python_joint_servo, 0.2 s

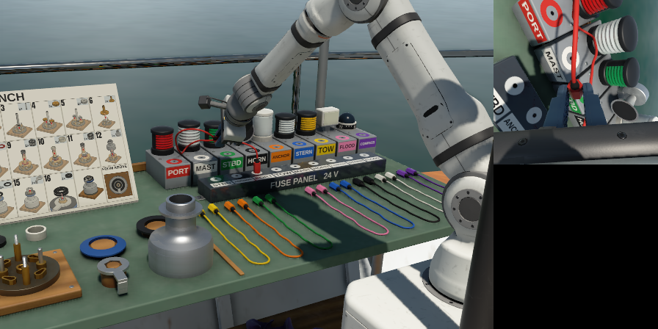R joints -15 35 99 89 -12 28, 758 139 989, 73 -2 -68, 65 -28 70, 16. Torso joints 497. Camera -517 771 1429, 82 -46 -34, -48 -88 3
arm.servo_j([-0.261, 0.616, 1.727, 1.557, -0.205, 0.481])
arm.gripper.move(0.016)
torso.move(0.497)

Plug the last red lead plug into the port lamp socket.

arm.servo_j([-0.243, 0.641, 1.666, 1.460, -0.064, 0.795])
arm.gripper.move(0.000)
